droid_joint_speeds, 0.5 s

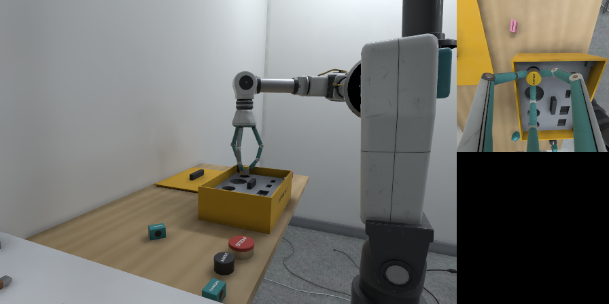R joints 113 77 -107 109 -85 91 58, 439 -360 105, -4 2 -100, -89 46 4, 29, tips 0 -19 199, 19 12 199, -18 11 199. Torso joints 284. Base. Camera 79 539 343, 42 -89 -19, -90 -43 2

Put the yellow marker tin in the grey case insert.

[-0.03, 0.01, -0.01, 0.01, -0.02, -0.04, 0.00, 0.92, 0.000, 0.000, 0.000, 0.000, 0.000, 0.000, 0.000, 0.000, 0.000, 0.000, 0.000, 0.000, 0.000]
